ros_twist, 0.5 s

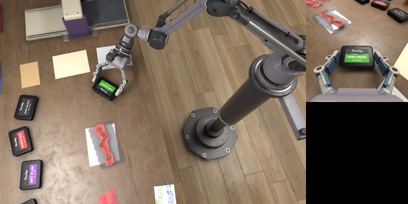R 595 -131 22, 58 58 -57, 71 -71 0, 95. Camera 544 282 879, -12 -34 -93, -97 23 4

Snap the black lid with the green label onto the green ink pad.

twist: {linear: {x: 0.000, y: 0.000, z: 0.014}, angular: {x: 0.00, y: -0.01, z: 0.00}}
gripper: {position: 0.106}
